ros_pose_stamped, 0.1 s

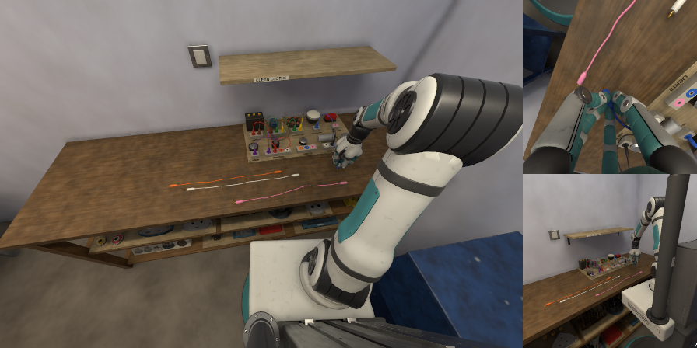R 513 -192 99, 4 -1 -100, 97 -23 4, 6, tips 0 -13 145, 11 -2 151, 6 9 145, -6 8 146, -10 -4 149. Base. Camera 15 183 724, 58 -2 -81, -3 -100 0
pose: {position: {x: 0.5134, y: -0.1922, z: 0.0993}, orientation: {x: 0.786, y: 0.618, z: 0.014, w: 0.015}}
gripper: {position: 0.0061}
thumb: {thumb_x: 0.0000, thumb_y: -0.0126, thumb_z: 0.1445}
index: {index_x: 0.0111, index_y: -0.0022, index_z: 0.1506}
middle: {middle_x: 0.0061, middle_y: 0.0089, middle_z: 0.1449}
ring: {ring_x: -0.0057, ring_y: 0.0078, ring_z: 0.1464}
little: {little_x: -0.0101, little_y: -0.0036, little_z: 0.1486}
base: {forward: 0.0000, left: 0.0000, turn_left: 0.000}

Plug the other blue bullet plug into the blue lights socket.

pose: {position: {x: 0.5358, y: -0.1722, z: 0.1154}, orientation: {x: 0.765, y: 0.642, z: 0.047, w: 0.041}}
gripper: {position: 0.0000}
thumb: {thumb_x: 0.0000, thumb_y: -0.0031, thumb_z: 0.1390}
index: {index_x: -0.0163, index_y: 0.0053, index_z: 0.1336}
middle: {middle_x: -0.0038, middle_y: -0.0052, middle_z: 0.1343}
ring: {ring_x: 0.0053, ring_y: -0.0077, ring_z: 0.1339}
little: {little_x: 0.0146, little_y: 0.0049, little_z: 0.1320}
base: {forward: -0.0001, left: 0.0000, turn_left: 0.000}
